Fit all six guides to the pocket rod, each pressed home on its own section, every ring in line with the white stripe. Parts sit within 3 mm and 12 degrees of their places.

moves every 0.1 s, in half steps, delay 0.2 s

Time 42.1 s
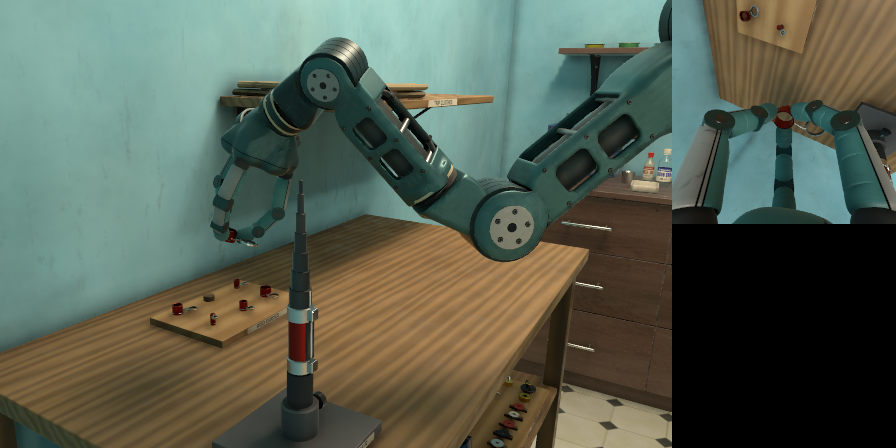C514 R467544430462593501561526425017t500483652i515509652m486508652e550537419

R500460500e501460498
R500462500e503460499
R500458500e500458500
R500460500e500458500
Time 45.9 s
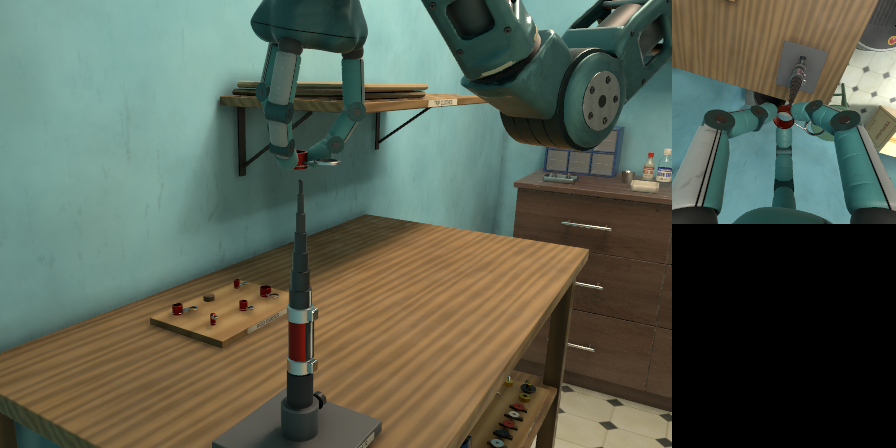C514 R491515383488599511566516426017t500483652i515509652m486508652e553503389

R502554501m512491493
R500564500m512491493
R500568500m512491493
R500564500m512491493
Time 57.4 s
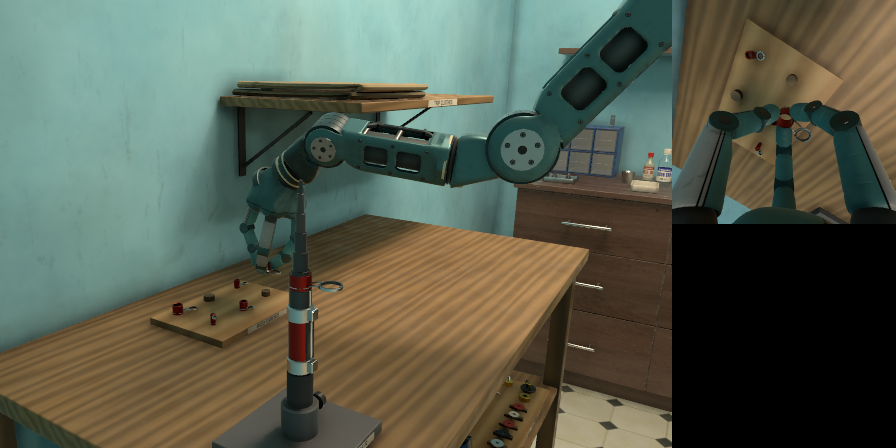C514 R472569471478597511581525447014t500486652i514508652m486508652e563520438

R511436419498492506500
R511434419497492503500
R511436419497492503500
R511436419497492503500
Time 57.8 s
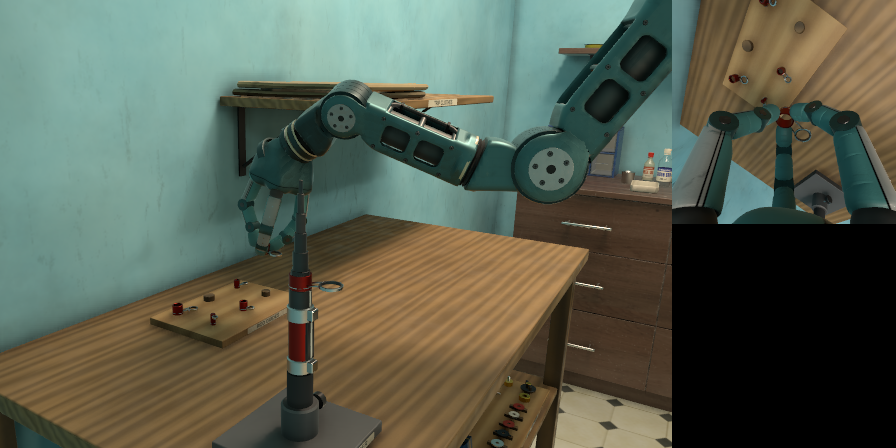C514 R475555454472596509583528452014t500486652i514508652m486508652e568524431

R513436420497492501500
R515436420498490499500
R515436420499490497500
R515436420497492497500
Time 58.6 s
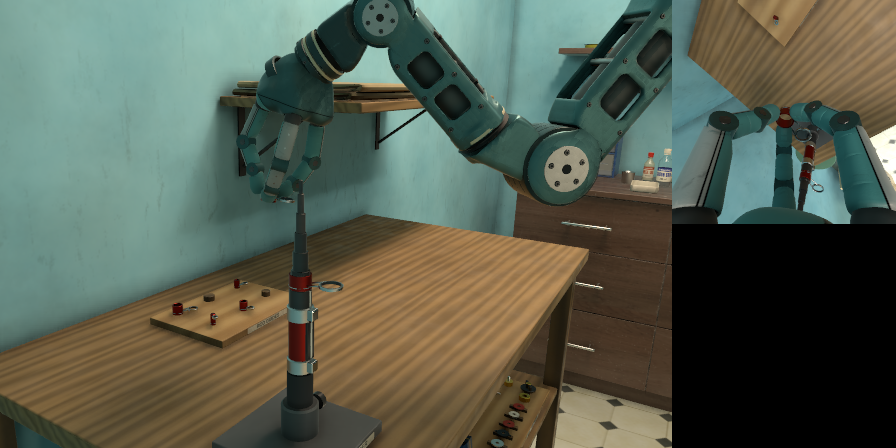C514 R481528419473596503588526462014t500486652i514508652m486508652e562520417

R522452412501492490500
R525460409502490488500
R526470407504490489500
R525482416504492489500
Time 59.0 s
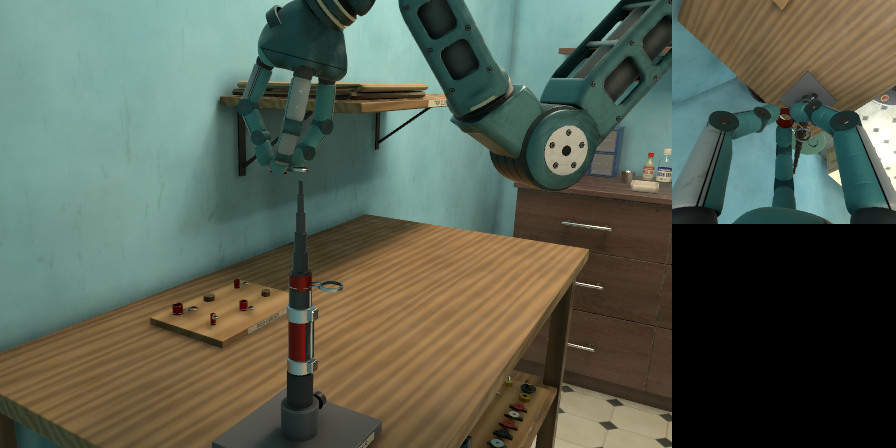C514 R486517400479598502592520467014t500486652i514508652m486508652e556514407

R521492427504494489500
R516498448503496492500
R509498467501498496500
R505500485
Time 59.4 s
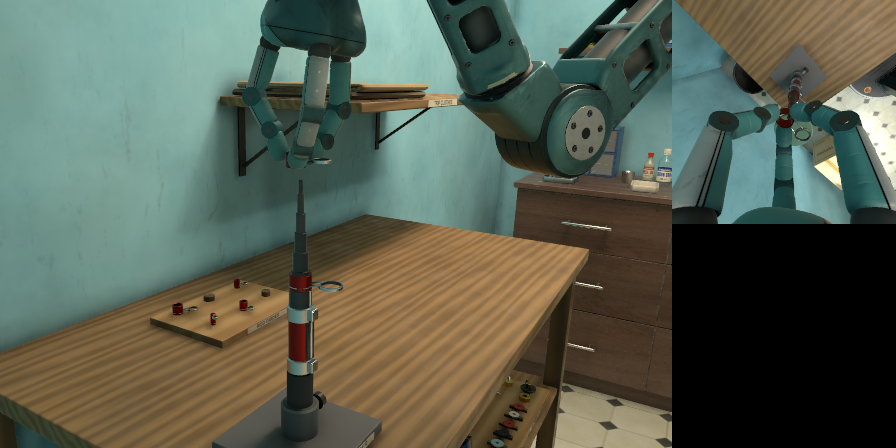C514 R491515385486599504595515472014t500486652i514508652m486508652e555509397

R501500496
hold
R500500500
R500502500
R500512500
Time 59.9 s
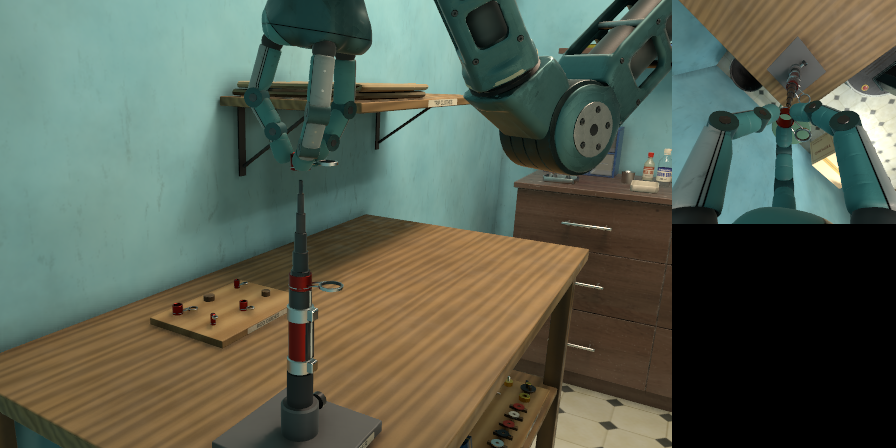C514 R491515383487599504595514473014t500486652i514508652m486508652e555509396

R502524501
R501542503
R499556502
R500566500t500509496i488495494
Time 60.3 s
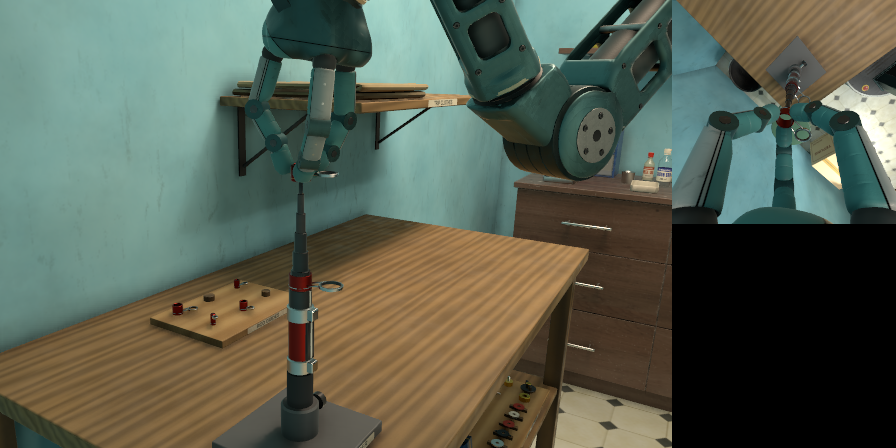C514 R491520383487599504595514473014t500486652i514508652m486508652e558511397

R500564500
R500550500
R500534500
R502522501
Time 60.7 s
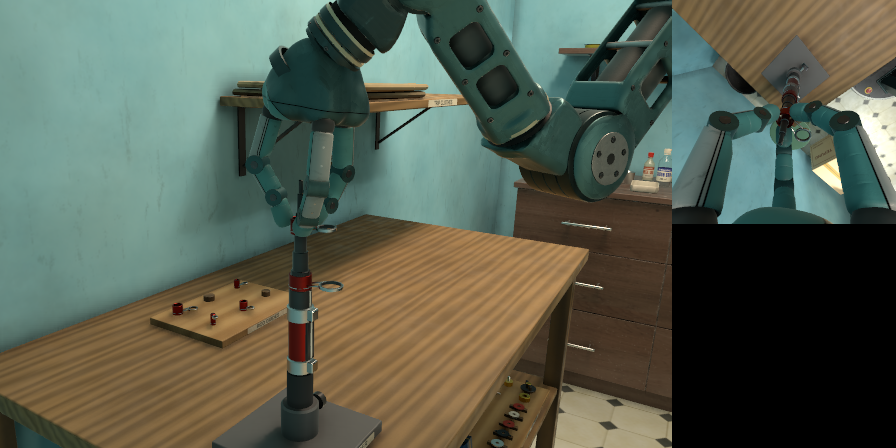C514 R491532383487599504595514473014t500486652i514508652m486508652e563517400

R500516500
R500510500
hold
hold
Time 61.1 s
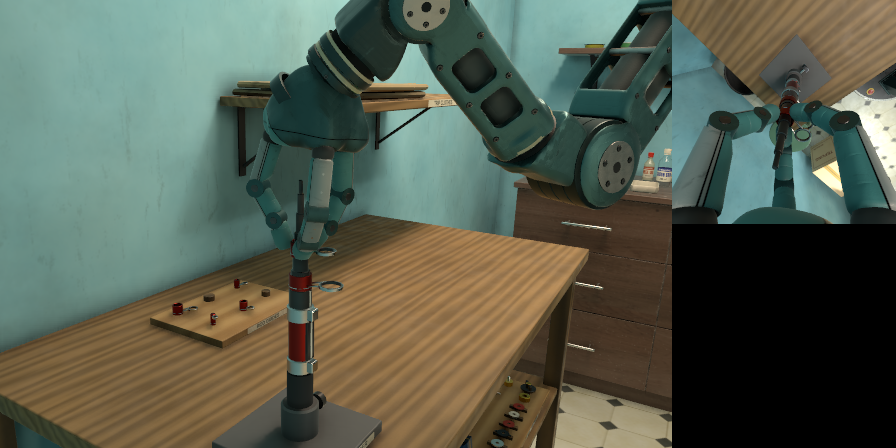C514 R491536383487599504595514473014t500486652i514508652m486508652e565518400

R500498500
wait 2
R500506500t500519489i476488484m525486483
R500512500t500532477i462479466m539478464
R500514500t500539468i456475451m545475449
R500514500i456475451
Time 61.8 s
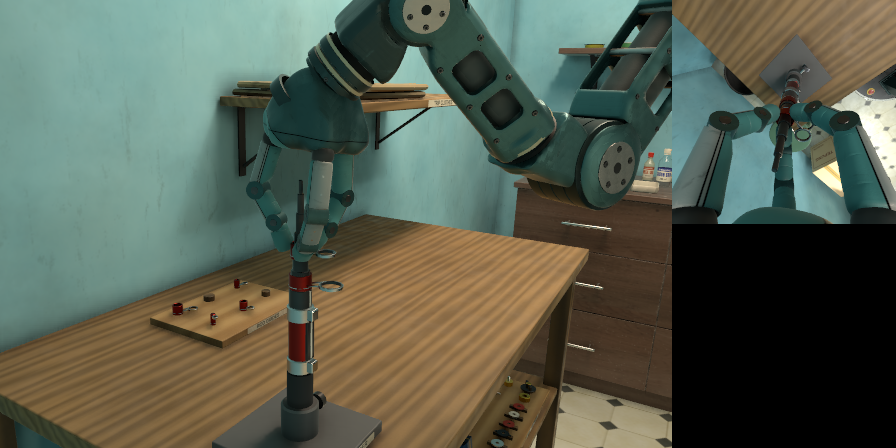C514 R491537383487599504595514473013t500487652i514508651m487507652e565519401

R500516500i456475452
R500522500i456475452m544475450
R500526500t500537470
R502534501
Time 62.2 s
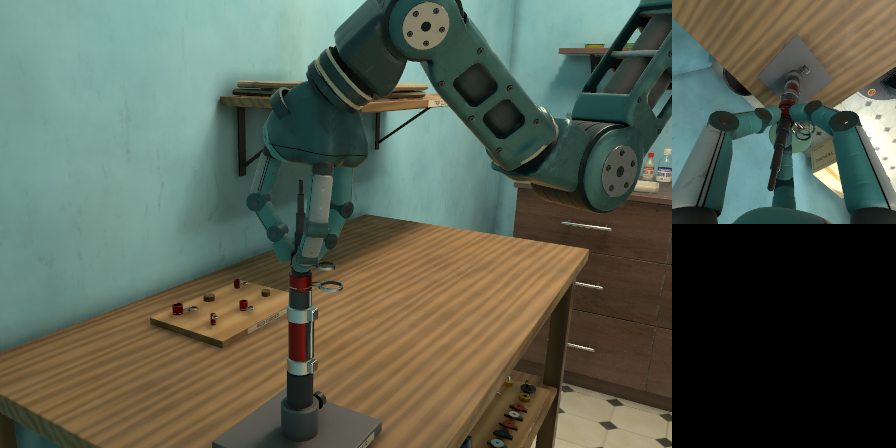C514 R491540383486599504595514473011t500488651i513508651m488507651e566520401

R500542500t500538469m543475452
R500546500
hold
Ri457475455m543475454
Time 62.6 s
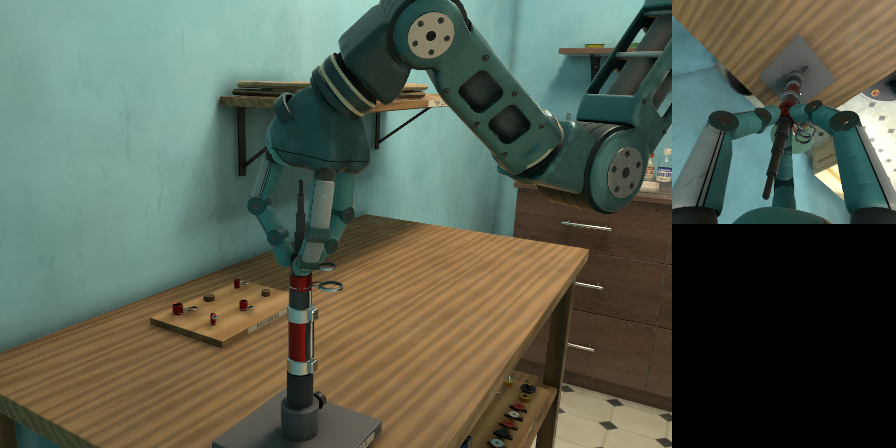C514 R491541383484599504595516473011t500487651i513507650m488507650e567520402

hold
hold
R500528500
R500514500
R500504500
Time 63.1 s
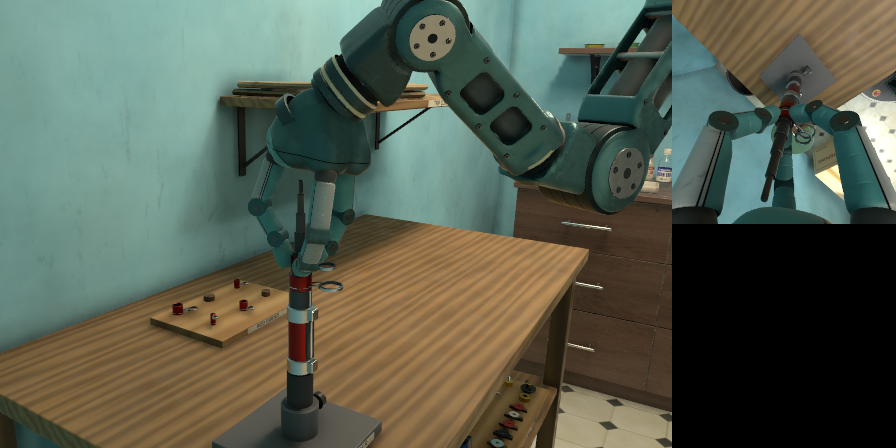C514 R491541383485599504595516473011t500487651i513507650m488507650e567520401

R500496500
R500494500
hold
Ri457475453m543475452
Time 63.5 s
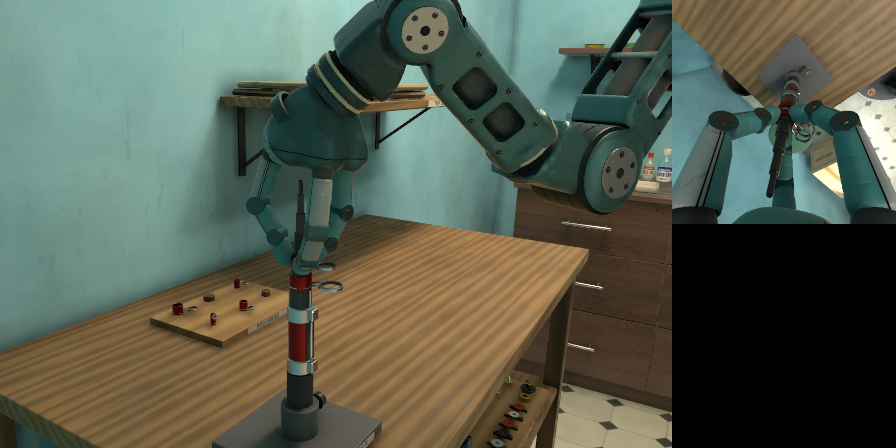C514 R491540383487599504595513473011t500487651i513508650m488507650e566520401

hold
R502500501500500500500
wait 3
Rt500534475i461477462m540477461
R500498500t500516492i480489488m520489488
R500498500501500503500t500499500i499500500m501500500
R500498500i501500500m499500500
Rt500499499
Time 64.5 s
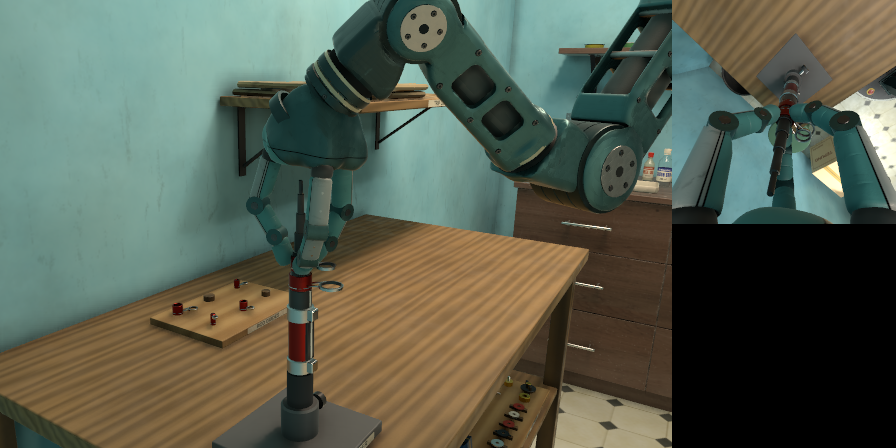C514 R491540383487599504595514473014t500486652i514508651m487508651e566519401

Rt500499499i501500499m499500499
Rt500499499
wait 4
R500496500
R500486500
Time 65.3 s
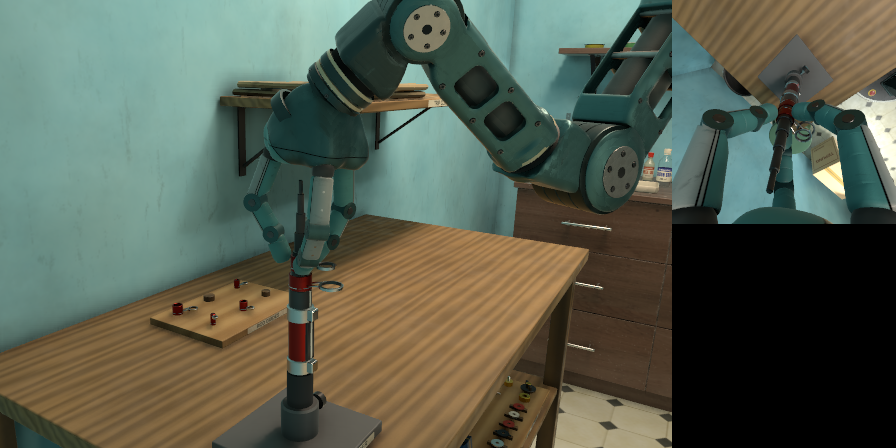C514 R491540383486599505595514473019t500483651i516509651m485509651e566520401

R500466500
R500448500
R500434500t500498501i500500501m499501501
R500426500t500497501i501501501m498501501
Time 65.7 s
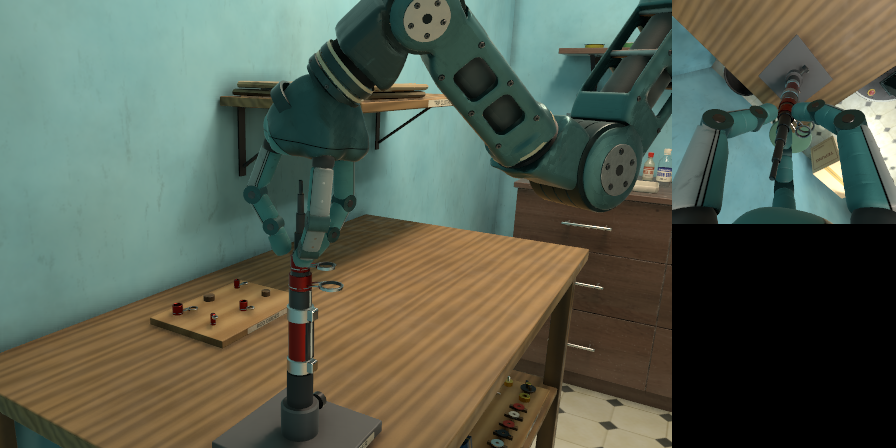C514 R491535383486599504595514473018t500483651i516509651m485509651e564517400

R499426502t500497501m498501501
R499432504t500498501i502501501m498501501
R488446517499500504500t500498501
R475460536497502508500
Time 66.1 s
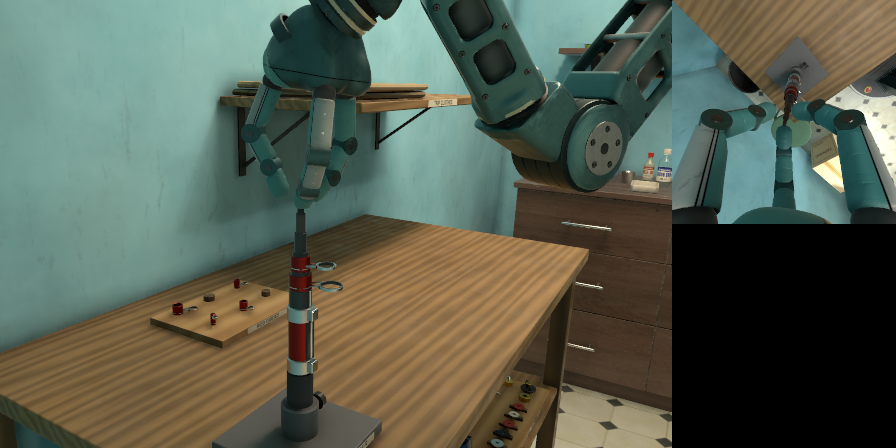C514 R491520383486599504595514473022t500481652i517510651m483510652e557511397

R458476560497504509500
R445488578498504512500
R440496589498504512500
R438500593499504510500
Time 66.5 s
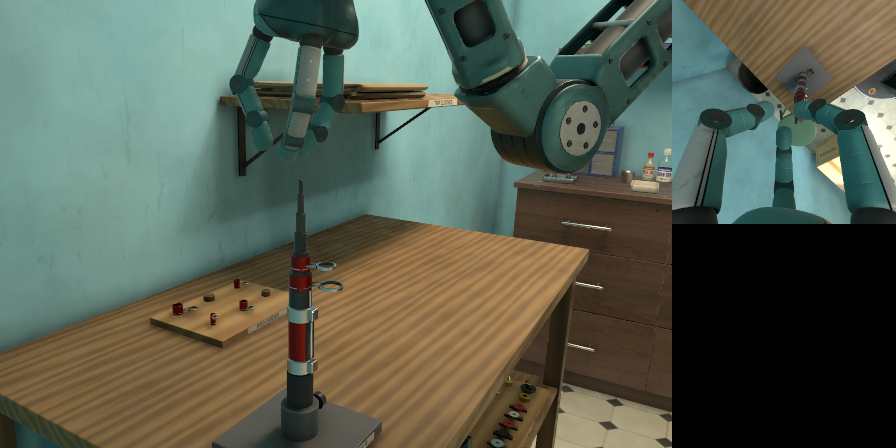C514 R485512392481598503594519471025t500479653i518510652m483510652e552509403

R438502593499504508500
R438502593500504506500
R440504594502504505500
R439504595502504505500
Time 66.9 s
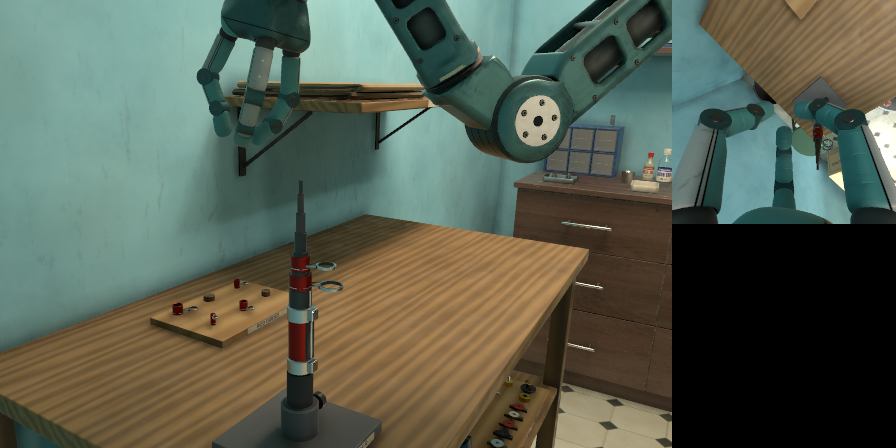C514 R471512412475597503591525468025t500479653i518510652m483510652e547507414

R440504594501506503500
R442504594502506501500
R443504597504504499500
R445502597505504498500
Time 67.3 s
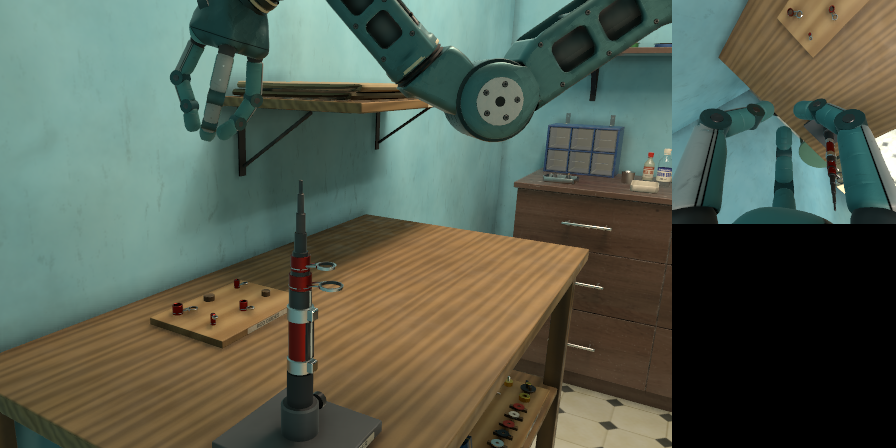C514 R458513432474596505590526465025t500479653i518510652m482510652e542500425

R450502589503502497500
R458502579503502497500
R469502559
R481500538503500499500
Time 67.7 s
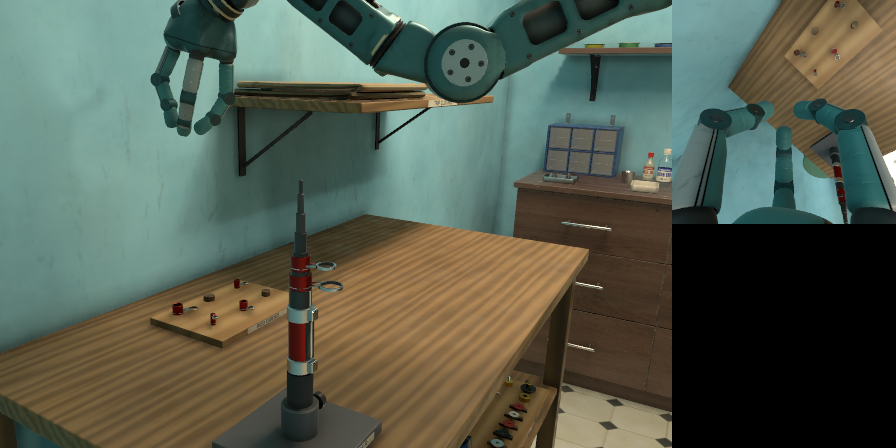C514 R447514452476597508590525464025t500479653i518510652m482510652e536489434

R492500518
R496498505
hold
hold
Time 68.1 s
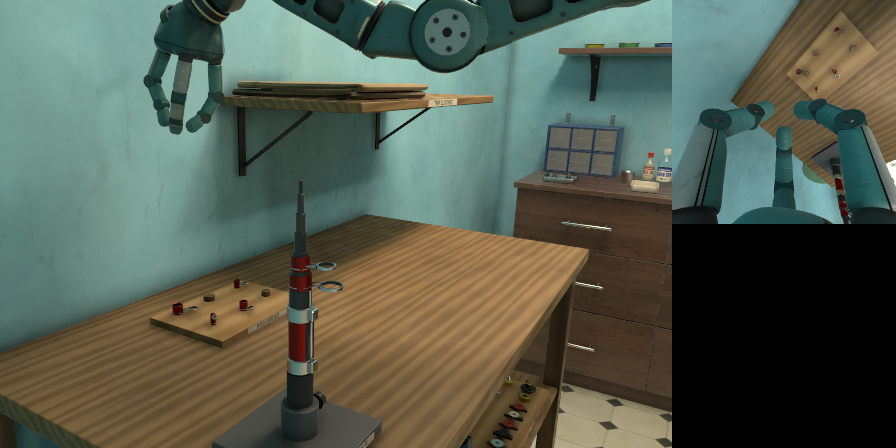C514 R444514459478597509590524464025t500479653i518510652m482510652e534484437

hold
R500504500
R500512500e500514500
R500524500e500528500
R500534500e500538500
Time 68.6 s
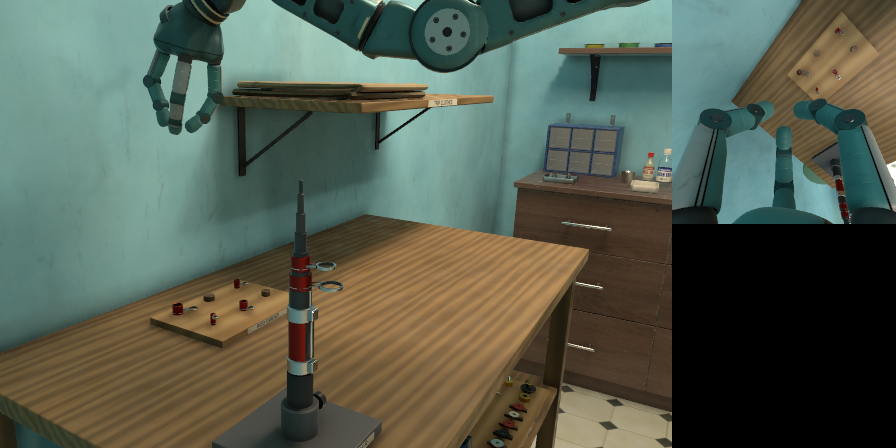C514 R443515459477597509590524464025t500479653i518510652m482510652e534485437

R500540500e500542500
R500550500e503548499
R500558500e503552499
R500554500e503550499
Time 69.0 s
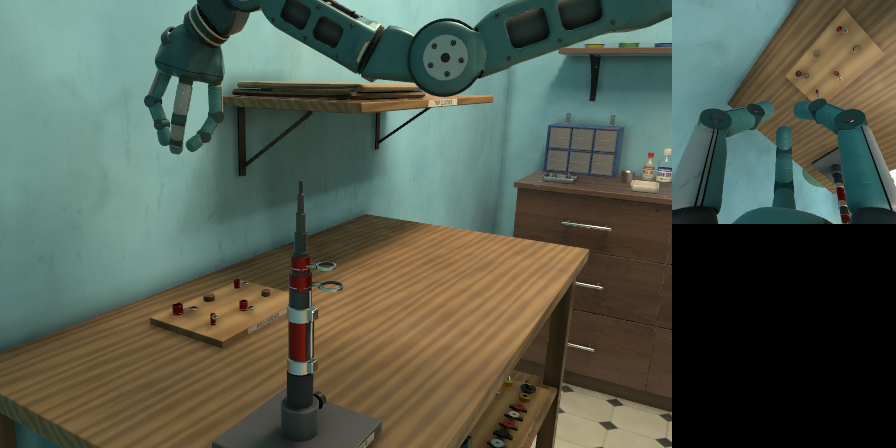C514 R443524459477597509590524464025t500479653i518510652m482510652e534494437

R500548500e501548498
R500546500e500548500
R500546500e500546500
R500544500e500546500
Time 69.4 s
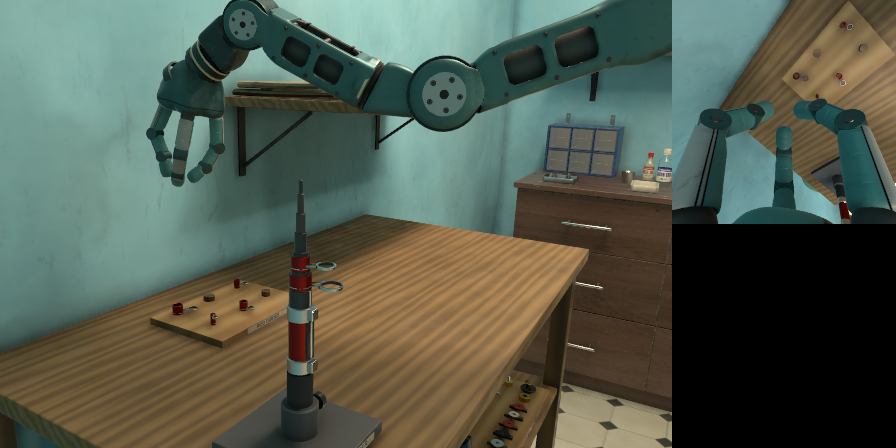C514 R444535459477597509590524464025t500479653i518510652m482510652e534505437

R500542500e500546500
R500544500e500546500
R500548500e500548500
R500546500e500548500
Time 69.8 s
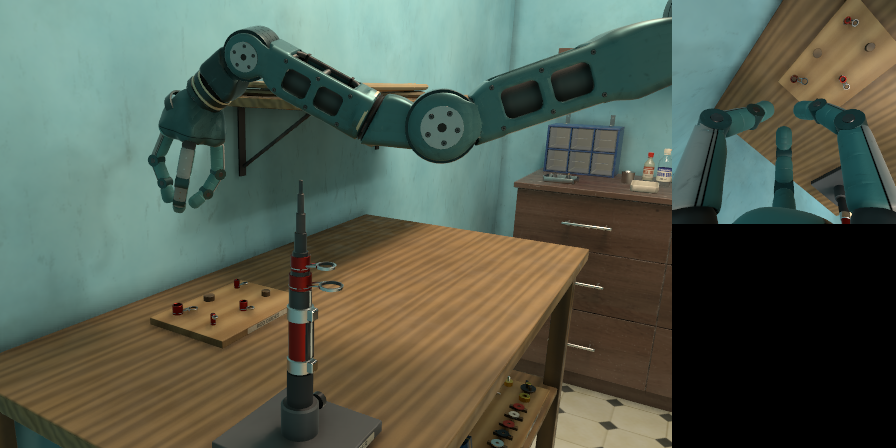C514 R444545459477597509590524464025t500479653i518510652m482510652e534515437

R500546500e500548500
R500546500e500546500
R500546500e500546500
R500544500e500546500
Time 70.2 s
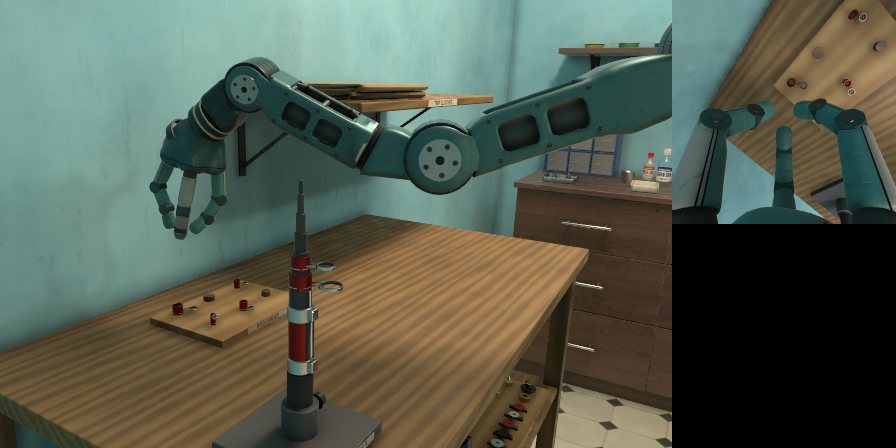C514 R444555459477597509590524464025t500479653i518510652m482510652e534525437

R500544500e500546500
R500544500e500546500
R500538500e500544500
R500528500e498536499
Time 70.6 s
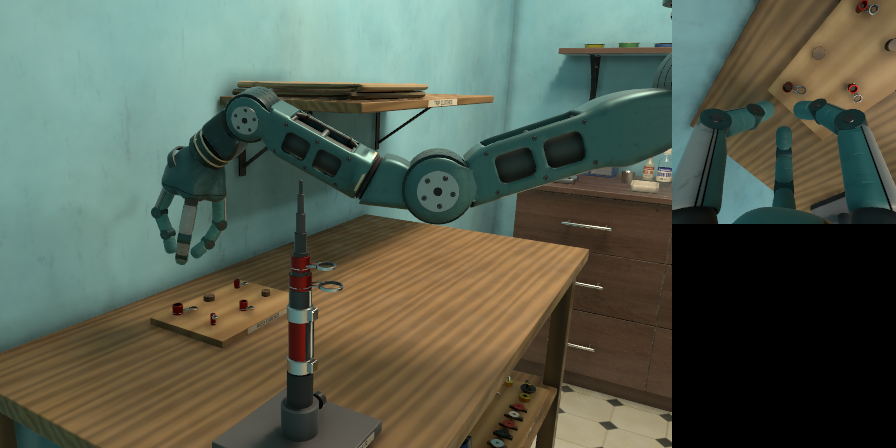C514 R444565459477597509590524464025t500479653i518510652m482510652e534534437

R500518500
hold
hold
hold
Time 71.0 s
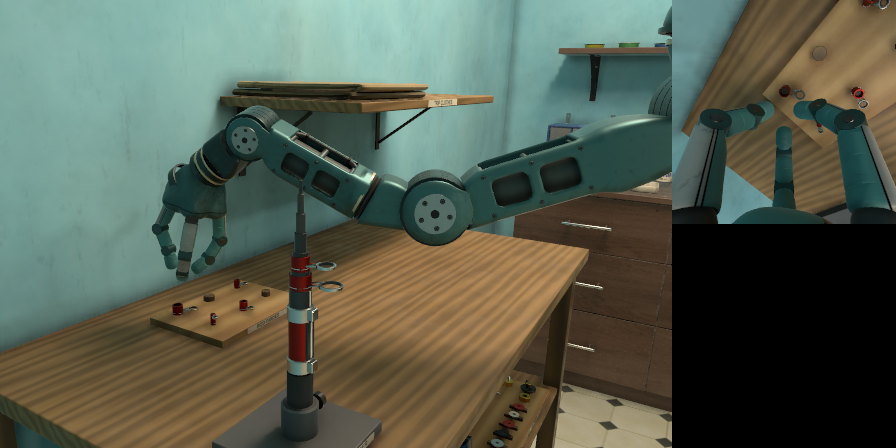C514 R443569459477597509590525464025t500479653i518510652m482510652e534539437

hold
R494512504
R487526508500498500500
R481544512
R479556512502498501500
